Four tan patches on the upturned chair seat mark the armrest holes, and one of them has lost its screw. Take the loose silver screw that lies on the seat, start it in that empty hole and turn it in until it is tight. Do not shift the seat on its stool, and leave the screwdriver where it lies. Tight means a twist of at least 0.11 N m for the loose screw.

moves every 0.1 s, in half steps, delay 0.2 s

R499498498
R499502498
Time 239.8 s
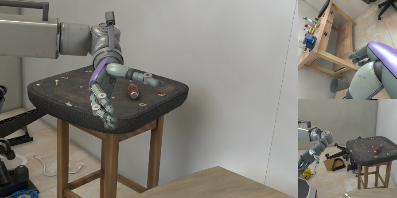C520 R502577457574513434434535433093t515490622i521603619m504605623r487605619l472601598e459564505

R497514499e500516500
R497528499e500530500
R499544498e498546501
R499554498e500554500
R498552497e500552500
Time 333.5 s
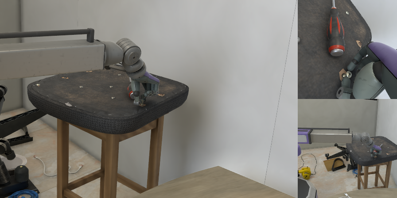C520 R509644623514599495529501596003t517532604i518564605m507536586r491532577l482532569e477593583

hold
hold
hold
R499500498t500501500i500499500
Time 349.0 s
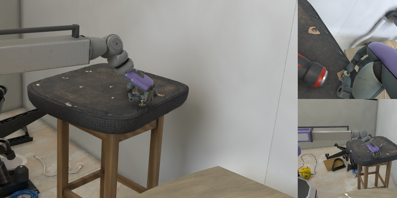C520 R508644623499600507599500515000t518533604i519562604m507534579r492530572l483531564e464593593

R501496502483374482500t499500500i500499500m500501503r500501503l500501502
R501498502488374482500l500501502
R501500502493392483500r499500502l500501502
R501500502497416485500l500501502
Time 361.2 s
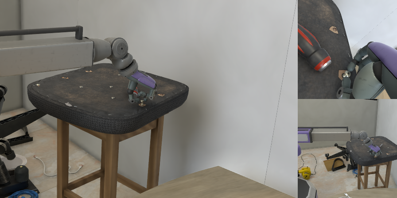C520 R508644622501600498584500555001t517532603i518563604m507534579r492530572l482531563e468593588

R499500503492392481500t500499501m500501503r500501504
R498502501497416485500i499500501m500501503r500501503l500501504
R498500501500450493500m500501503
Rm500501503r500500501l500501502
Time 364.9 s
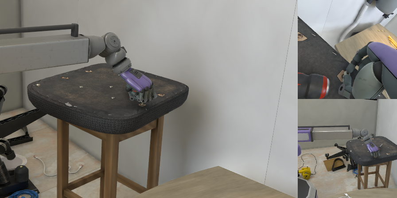C520 R508644623503599514598500479000t517537603i519558603m507534578r491530572l482531563e460594599

R503498501478374493500i498507502m500502506l500502504
R503496501479372487500i499502501m499502507r500501503
R503496501483372482500i500499500m499501503r500501503l500501505
R501498502487376480500m500501502r500501503l500500502
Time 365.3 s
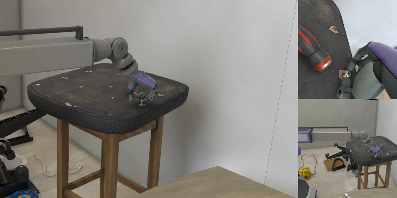C520 R508644622502600497578501563003t518532604i518566605m507535584r491530575l482532566e468593587

R499500503492392481500m500501502l500500502
R500500500497414485500l501500502
R500500500500450493500
hold
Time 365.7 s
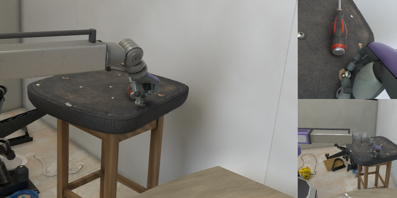C520 R509645623517598496517501599003t518532604i518564605m506536586r491531578l482532569e479593582

Rl500500501
hold
hold
Rt500503500i500497499
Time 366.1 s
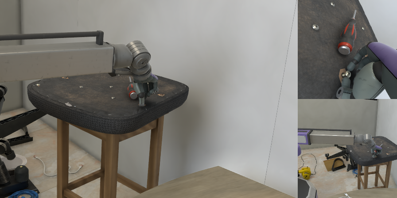C520 R510645623518598498508500600003t517532604i518564605m506536587r491532578l482532570e481593581

Rt500505500i500495499
R497498499500504500500
R497498499500506500500i501496499
R499498498501510502500t500499499i500498499
R499498498502514503500t501503497i501495497m500499497r500499496l501500498
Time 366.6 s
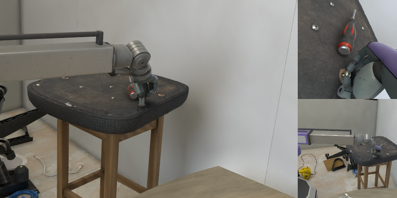C520 R509645623518598498511500599000t517536605i519560604m506536587r491532578l482532570e480593581

R499498498502528506500t501507495i501492495m500498496l501499496
R498498497503546508500t501506496i501493496m500498496r500499496l502499496
R499498496506576513500t501504499i501495498m500498496r500499496l502500496
R499502496509606518500t500501501i500499501m500498496r500499496l501500496
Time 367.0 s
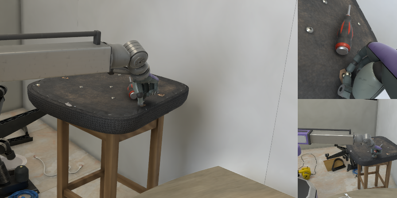C520 R509645623514599496528500596000t518537602i519557602m506535583r491531575l483531566e477593582

R498502494515622519500t500502501i500498500m500499496r500499496l501499496
R498504494519626514500m500499496r500499496l500500497
R497504495521626510500r500499496l500500499
R497504495523626506500t501501500m500500499r500500497l500501501
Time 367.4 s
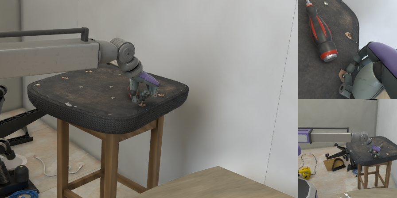C520 R508644623500600501586500551000t517539602i519557602m506533578r492530571l483531561e467593589

R495506496524628501500r500500499l500500503
R495506496521620496500m500501501r500501500
R495504496514582496500
R498504497m500500501
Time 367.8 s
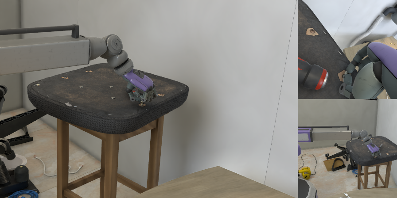C520 R508644623507598517593500463000t518538603i519557602m507533578r492530570l483531563e460594602

R499504496500508500500
hold
Rt500503498i501496499m500500499
R498502497500498500500t500502499i500498499r500500499
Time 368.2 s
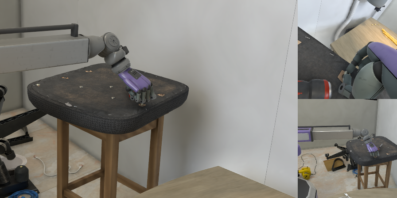C520 R508644623509598517589500455000t518538603i519557602m507533578r492530571l483531563e459595605

R498500497498496501500t499500500i499500500m500501500r500499500l500500499
R499498498498490501500t500499500i500501500m500500501r499500500l500500499
R501498497497482502500i500501500r500501500l501500500
R501498497492462503500t500498500i500501500r500501500l500500501
R501498497488436503500i500502501
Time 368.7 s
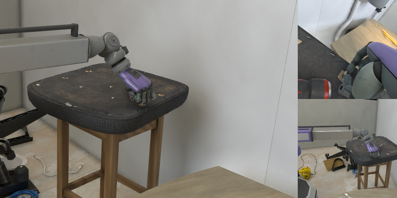C520 R508644623508598517591500459000t518537603i519558602m507534578r492530571l482531562e459594604

R502498499484410501500t500495501i499505501
R502496499480390499500t500496500i499505501
R503496501478380496500i499505501
R504496499479374490500i500501501
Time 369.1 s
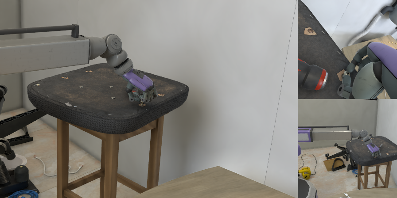C520 R508644623500600509600500505000t518534603i519561603m507534579r492531571l482531563e463593594

R503496501483372485500i500500501m500501503r500500502l500501502
R501498502485372481500r500500505
R501498502489384481500t499500501m500501503l500501502
R501500502495402482500m500501503r499501504l500501506
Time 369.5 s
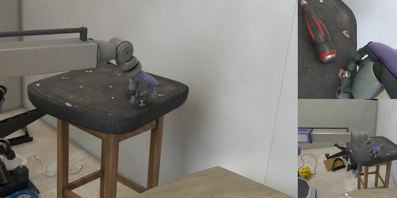C520 R509644622508600494554500584001t518532603i518563604m507534581r492530573l482531564e473593584

R500500500499432488500m500501503
R500500500501466494500m500501503r500501502
Rm500501503
hold
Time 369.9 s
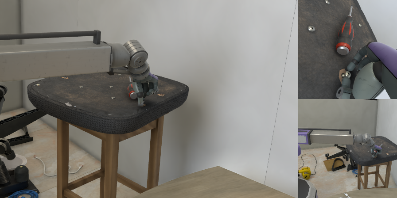C520 R510645623519598498509500600002t517532604i518563604m507535584r491531578l482532569e480594581

Rl500500501
Rt500502500i500499500
Rt500505500i500496500
R497498499498502501500
R497498499498504501500i500496499
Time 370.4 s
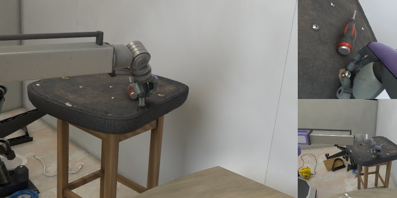C520 R510645623519598499508500600000t517534604i518562604m507536586r492532578l482532570e481594581

R499498498501506502500t500499499i500498499
R499498498501508502500t501503497i501495497m500500498r500499497l501500498
R499498498501514502500t501507495i501492495m500498496r500499496l502499496
R499498498501528504500t501508496i502491495m500498496r500499496
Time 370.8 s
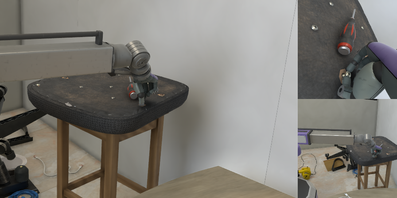C520 R509645623518598498512500599000t517535603i519560604m507536586r492532578l482532570e480594581

R499498496503546508500t501509497i502491496m500498496r500499496l502499496
R499502496506578516500t501505499i501496499m500498496r500499496l501499496
R498502494509606518500t501502501i500499501m500499496r500499496
R498504494515622519500t501501500r500499496l500500498
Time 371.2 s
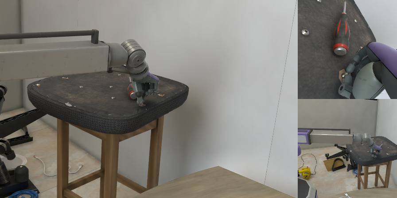C520 R509644623511599495541500591000t517538602i520557602m507533581r492530573l483531564e475593583

R497504495519628514500m500501498l500501500
R497506495521628510500
R495506496523628506500i500498500m500501501l500501502
R495506496524626501500
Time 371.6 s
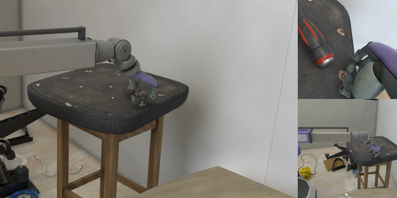C520 R508644623498600504595500531000t517539602i520557603m507533577r492529571l483531562e465593592

R495506496521618496500
R495504496513580494500
Rr499500500
hold
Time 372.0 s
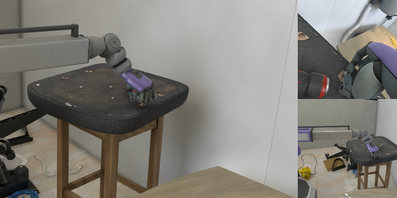C520 R508644623508598517591500459000t518538603i520557603m507534579r492529571l483531563e459594604

R498504497500502500500
hold
hold
hold
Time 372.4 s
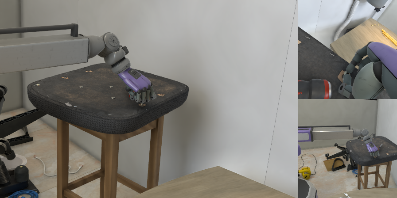C520 R508644623509598517589499455000t518538603i520557603m507534579r491529571l482531563e459595605

R499502498499496503500i500499500
R499500498499492503500t499500500i501500500r501500500l501500500
R499498496498486501500t500499500i500501500r501500500l501500500
R499498496496476501500r499500500l499500500
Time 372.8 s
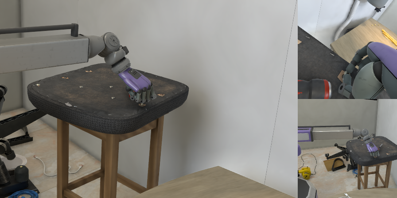C520 R508644623508598517591500458000t518538603i520557603m507534579r492529572l483531563e459594605

R501498497489450502500t500498500i499501500r499500500l499500500
R502498499485424503500t500498500i499502501
R502498499481398501500t500495500i499505501
R503498501479384497500i499506502
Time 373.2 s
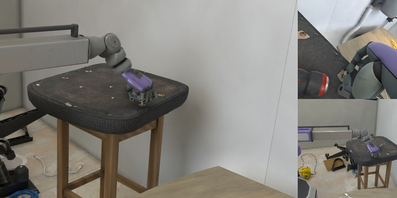C520 R508644622502599512599500487000t518536603i519558603m507534579r491529572l481531563e461594599

R503496501478376493500i500505501
R503496501481374489500i500502501m500500501r500500501l501500501
R503496501483372482500m500501504r500501503l501500504
R501498502487376480500i499499500m500502506
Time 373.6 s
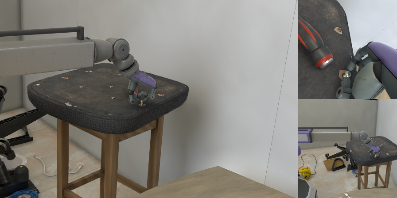C520 R508644622502600497578501563002t518532603i519564604m507534579r491529572l482531563e468593588

R499500503492394481500t499500501m499502506r500501503l500501505
R500502500497414485500r500501503l500501502
R500500500500450493500l500501502
Rm500500501l500501502
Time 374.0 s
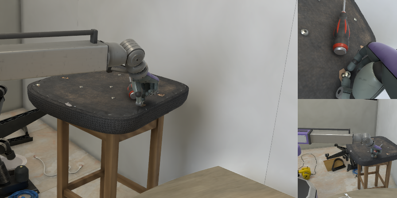C520 R509645623519598497512500599003t517532604i518564604m506536585r491531577l482532568e479593582

R498498501501496502500r500500501l500501502
R497498499
hold
Rt500504500i500497500m500501501l501500501
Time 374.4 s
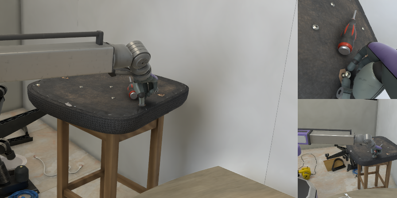C520 R509645623519598499508500600003t517532604i518564604m506536586r491531578l482532570e481594581

R499498498500502500500t500505500i500496500
Ri500496500
R499498498500504500500i501495499l500500501
R499498498500508500500t500500499i500498499m500500499r500500499
R499498498501512502500t501503497i501495497m500498496r500499496l501499498
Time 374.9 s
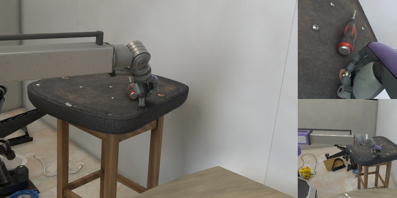C520 R509645623518598498509500600000t517536605i518561605m506537587r491531579l482532570e481594581

R499498498501522504500t501507495i502492495l502499496
R499498498502536506500i502491495m500498496r500499496
R498498497503560512500t501509496i502490494m500498496r500499496l502499496
R499500496508592516500t501507498i501493496m500498496r500499496l501499496
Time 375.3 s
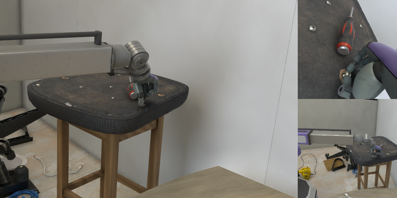C520 R509645623516599497520500598000t518537602i519559604m506535583r491530576l483531567e478593582

R498502494512614518500t501503500i500498500m500499496r500499496l501499496
R497504495517626515500t501501501i499499501m500499496r500499496l500500498
R497504495521628513500m500500498r500500497l500501500
R497504495523628509500
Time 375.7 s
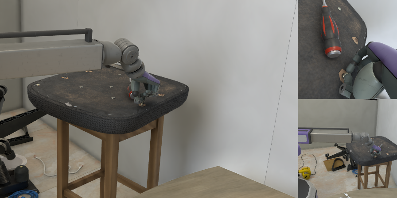C520 R509644623502600497573500568000t517539602i520557602m506533579r492529572l484530562e468593588

R495506496524626503500
R495506496524628496500i500498500m500501501l500501502
R495506496518602495500
R496504498509556496500
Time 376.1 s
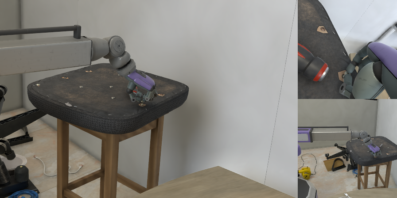C520 R508644623503599515598500479000t517538603i519557603m506533577r492529571l483531562e460594600

hold
R498504497500504500500
hold
hold
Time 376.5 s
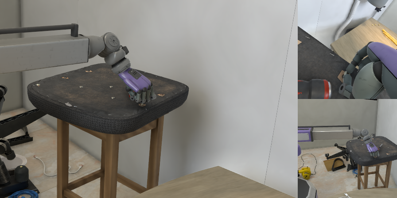C520 R508644623509598518590500456000t517538603i519557603m506534578r492529571l483531563e459595605

R499502498498496501500m500500501r500500499
R499500498498492501500t500501500i500499500r500500499
R499498498497486502500t500499500i500501500m500500499r500500499l500500499
R499498498497476502500m500500499r500500499l500500499
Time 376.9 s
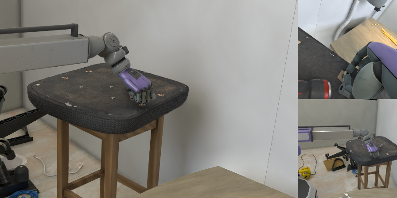C520 R508644623509598517590500457000t518538603i519557603m507534578r492529571l483531563e459595605

R501498497491450504500t500499500i500501500r500500499l500500501
R502498499485422503500t500498500i500502501r500500501l500500501
R503498501481398501500t500496500i499503501
R503498501479384497500t500495501i499506502m500501503r500500502l500500502
